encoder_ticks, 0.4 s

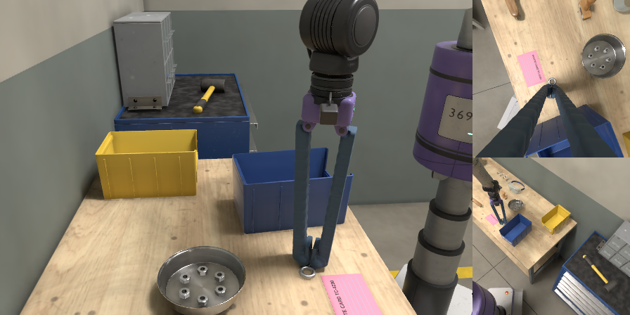R joints 9 53 103 0 23 -29, 727 -108 26, 2 0 -100, 35 -94 1, 0. Torso joints 389. Camera 1260 162 494, -69 -59 -42, -65 76 0
2148,2652,3220,2046,2309,1718,0,389

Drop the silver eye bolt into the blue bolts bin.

2130,2630,3305,2050,2256,2050,0,389
